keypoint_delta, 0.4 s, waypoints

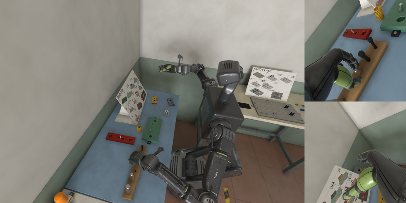R 101 575 1079, -95 31 -3, 3 18 98, 96, tips 15 -12 123, 21 106 124, 4 106 125, -13 107 122, -28 104 102. L -40 862 404, -4 100 3, 73 5 -69, 25, tips 15 -27 124, 24 -66 125, 7 -67 125, -10 -40 66, -22 -39 60. Base. Camera 1758, 4 66 75, 100 -6 0

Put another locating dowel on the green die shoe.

R500500500 L499500502504500496497500502t500501500i501499500m500501500r500499499l500500500 B500500500
